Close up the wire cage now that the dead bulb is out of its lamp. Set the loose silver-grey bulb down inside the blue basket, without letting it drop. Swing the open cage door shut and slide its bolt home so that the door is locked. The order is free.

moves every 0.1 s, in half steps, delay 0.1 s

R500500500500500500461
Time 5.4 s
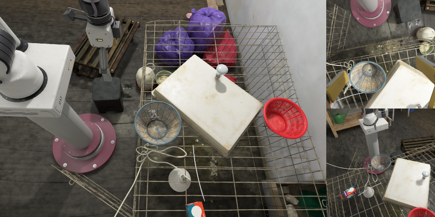C564 R462628357500600500499500600144

R516506505500500497500
R541518515501498492500
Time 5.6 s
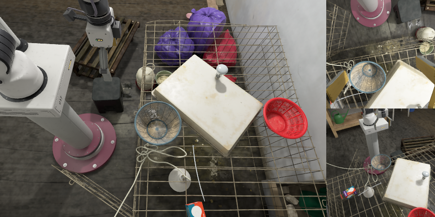C564 R463628357501600500499500600143

R575532527502494486500
R603542536502492479500
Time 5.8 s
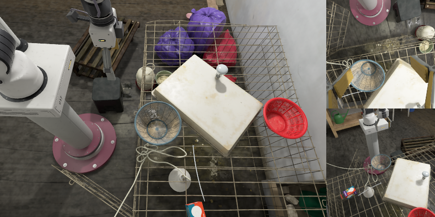C564 R467631359503600501498500600105

R624550543504492475500
R633554546504492472500
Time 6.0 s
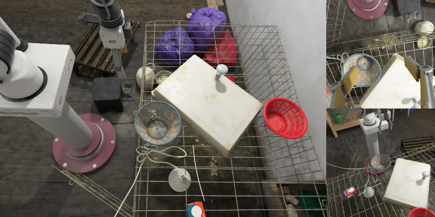C564 R477634362509600501496499600105

R637556548504492472500
R637556548504490472500
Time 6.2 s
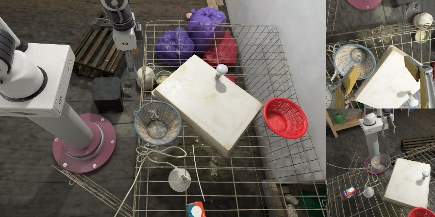C564 R487639366516599503494498600105

R637556548506490471500
R637556548505490469500
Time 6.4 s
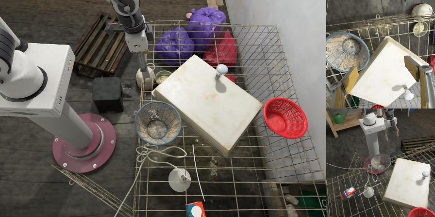C564 R498643370523597504491498600105

R638556550505490469500
R638554550505492469500
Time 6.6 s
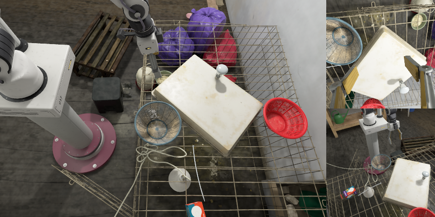C564 R509648374530595506488497599105

R638554550505492469500
R637554548505492469500
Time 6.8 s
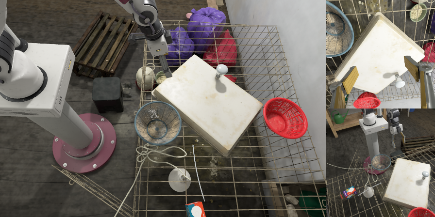C564 R520652378537593508486497599105

R637556548503490470500
R637556548503490470500
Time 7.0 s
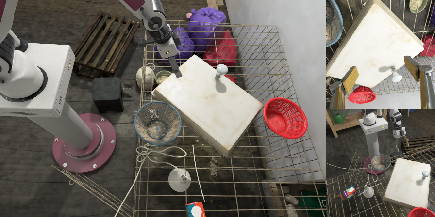C564 R531656382544589510483497599105

R637556548503492470500
R637554548505492469500
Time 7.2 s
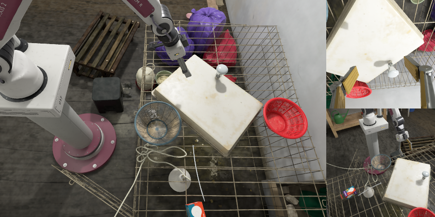C564 R541661386550586512480498598105

R637554548505492469500
R637554548503492470500
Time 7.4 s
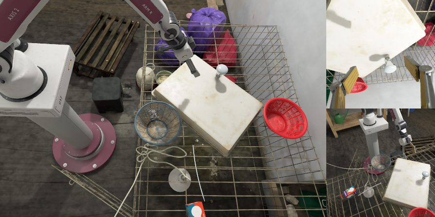C564 R552665390556582514478498598105

R637554548503492473500
R636554546502494479500
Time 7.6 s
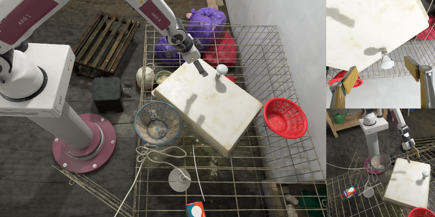C564 R560669392560579515477499597105

R621550543503496483500
R600542535
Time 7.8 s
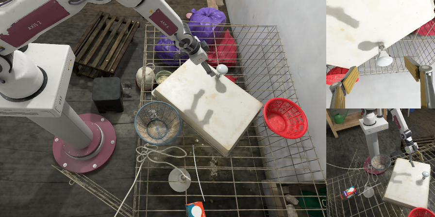C564 R573674397564575517475500597105

R568528525
R539514513
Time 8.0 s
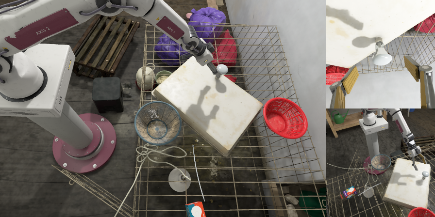C564 R580677400565574517475500597105

hold
hold
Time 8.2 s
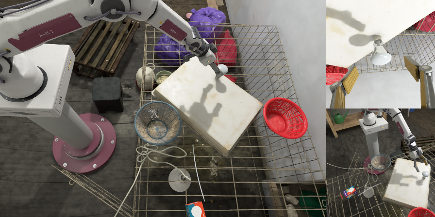C564 R582677400566573517475500597105

R501500502
hold
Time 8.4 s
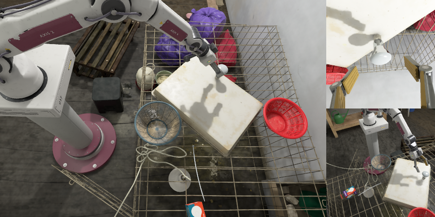C564 R582677400566573517475500597105

hold
R519520506
R539540509
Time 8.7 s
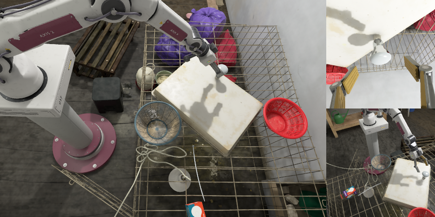C564 R583678401566573517474500597105

R554558512
R559564513
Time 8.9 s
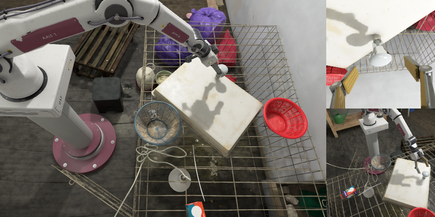C564 R587682402566573517474500597105

R554560512500500500500
R548554512
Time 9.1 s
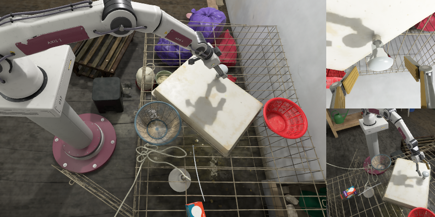C564 R591687403566573517474500597105

R533536508
R518522504
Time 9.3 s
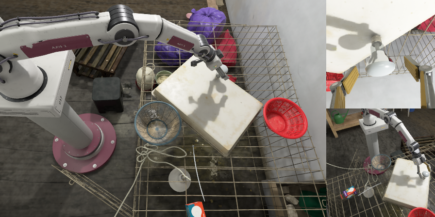C564 R595691404565574517474500597105

hold
hold
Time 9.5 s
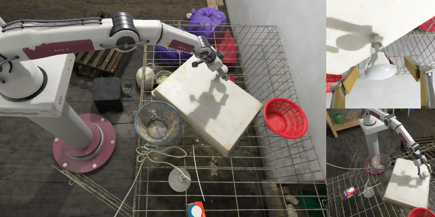C564 R595692404566573517474500597105

hold
hold
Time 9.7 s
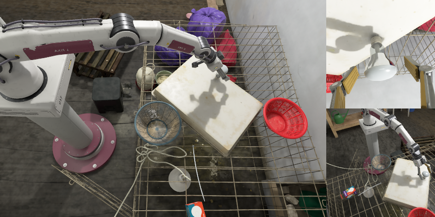C564 R595692404566573517474500597105

R501498502500500500460
R501498502500500500460
R501500502500500500460
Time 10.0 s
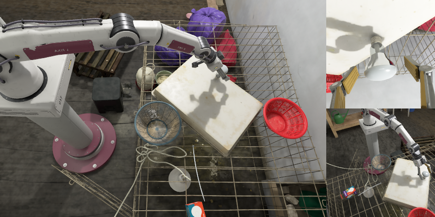C564 R595692404566573517474500597105

R500500500
hold
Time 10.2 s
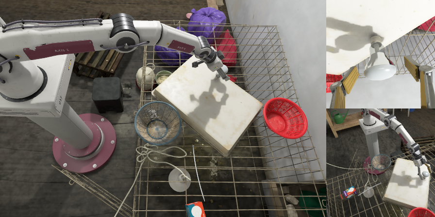C564 R595692404566573517474500597092

R500500500500500500465
hold
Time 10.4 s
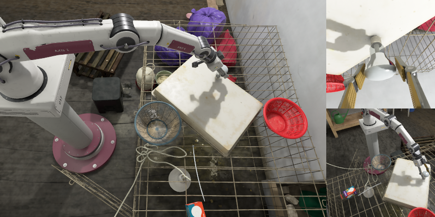C564 R595692404566573517474500597060

hold
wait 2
R492474493503502500500
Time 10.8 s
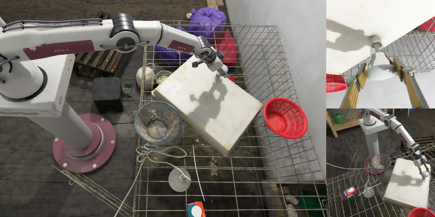C564 R596692404566573517474500597060

R484452485503504500500
R470442473503506500500
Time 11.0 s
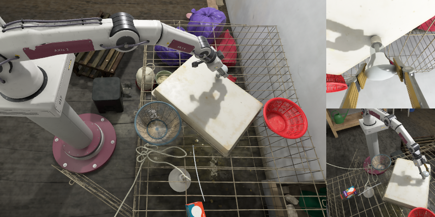C564 R595689403566573517475499597060

R454454462504508502500
R446464453504508502500
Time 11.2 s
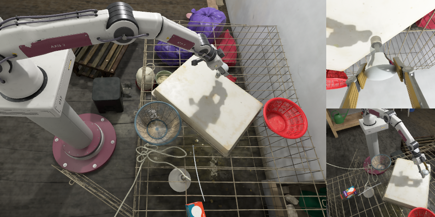C564 R592685401567573517477498597060

R437468445504510502500
R428466436501510502500
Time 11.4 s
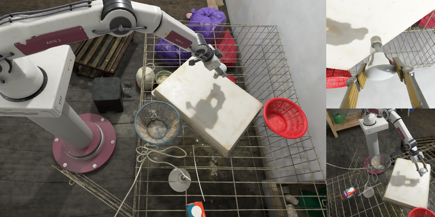C564 R588683398567573517479497598060

R418464429501510502500
R409460420502512503500
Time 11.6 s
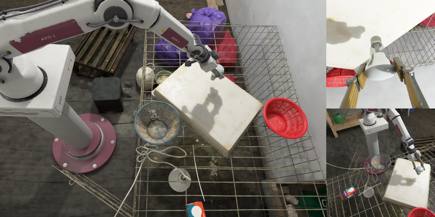C564 R581679391567572515482497598060

R399458413502514503500
R393458405502514503500
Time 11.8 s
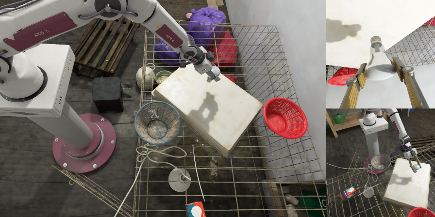C564 R574676385568573513486496599060

R389462403502514503500
R388468399501516502500
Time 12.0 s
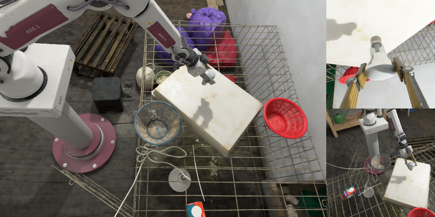C564 R565673377568573511489495599060

R387476400501516502500
R387484397501516502500
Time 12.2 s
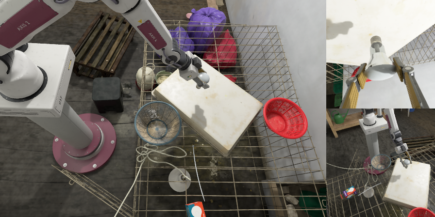C564 R558671371568573509493494600060

R387492397501516502500
R385498398498516501500
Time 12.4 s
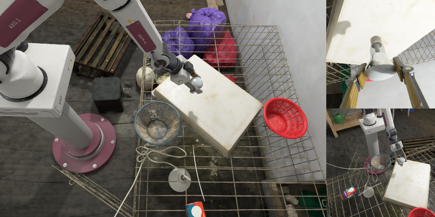C564 R547669361568573506498494600060

R385502398498518501500
R385502398498518501500
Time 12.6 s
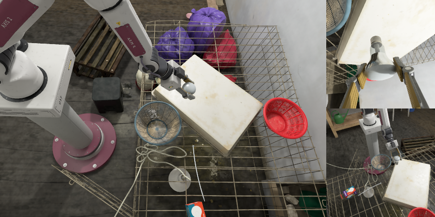C564 R538669353569573503502494600060

R385504398497518502500
R385510398494516502500
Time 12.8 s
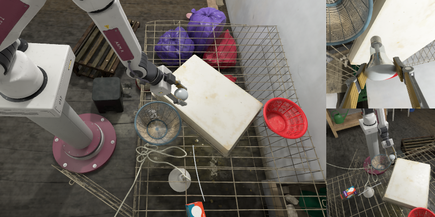C564 R529670344569573499507494600060

R389516400491514502500
R404520414491512502500
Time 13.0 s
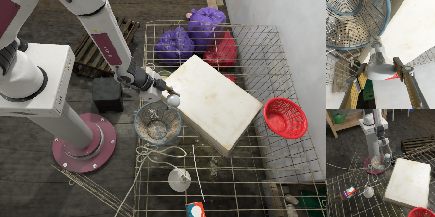C564 R520671336568573495511496599060

R423522432491508502500
R452516458
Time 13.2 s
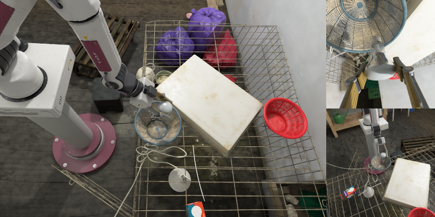C564 R513672330568573492514498599060

hold
R491504492
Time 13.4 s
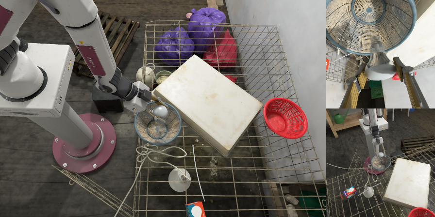C564 R510673328568573490514500599060

hold
hold
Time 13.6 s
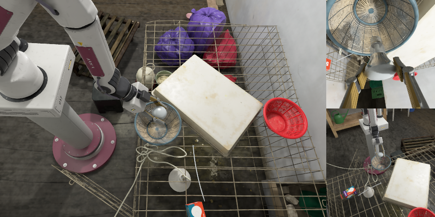C564 R510673327567573490515500599060

hold
R500522500
R500546497
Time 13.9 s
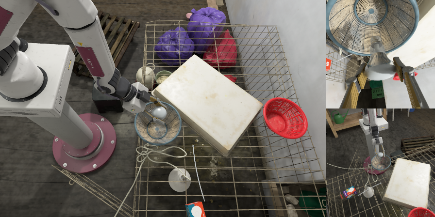C564 R510674327567573490515500599060

R500576497
R499596498
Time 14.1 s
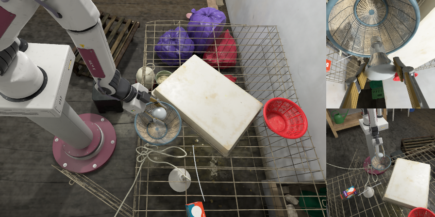C564 R510677327567573490515500599060

R500606500
R500606500
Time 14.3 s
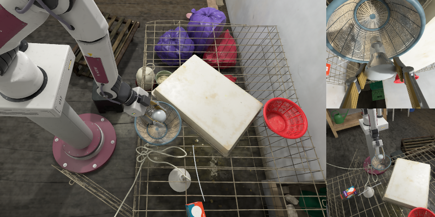C564 R510683327567573490515500599060

R500594500
R497576500
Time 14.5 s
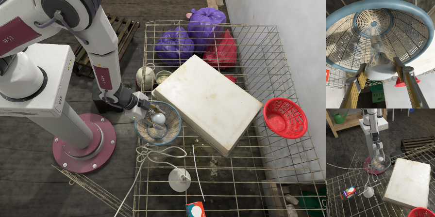C564 R510694327567573490515500599060

R497554500
R500536500
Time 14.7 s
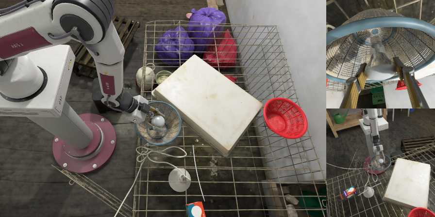C564 R510700327568573490515500599060

R500520500
hold
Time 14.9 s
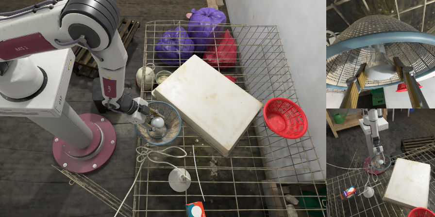C564 R510703327567573490515500599060

hold
hold
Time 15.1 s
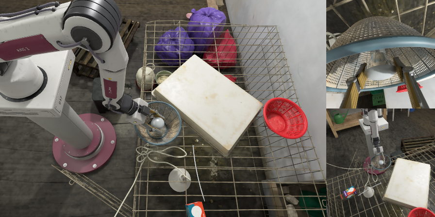C564 R510703327568573490515500599060

R500502500500500500524
R500500500
hold
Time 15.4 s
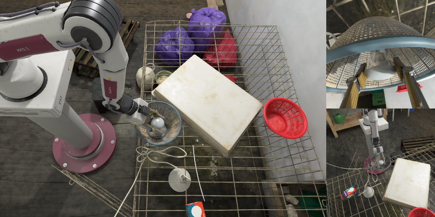C564 R510703327568573490515500599065

hold
hold
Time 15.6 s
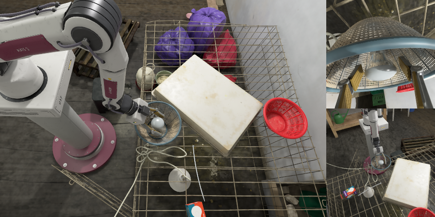C564 R510703327568573490515500599084

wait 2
R493472500
R484444502
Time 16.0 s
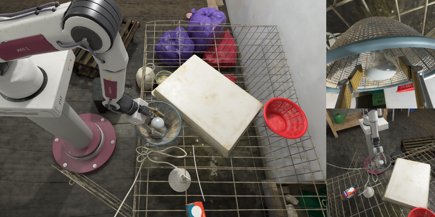C564 R510703327568573490515500599084

R472412499
R458400491498496501500
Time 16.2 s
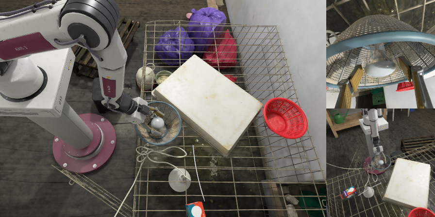C564 R509698327568573490515500599084

R440414465498488504500
R423440440498480507500
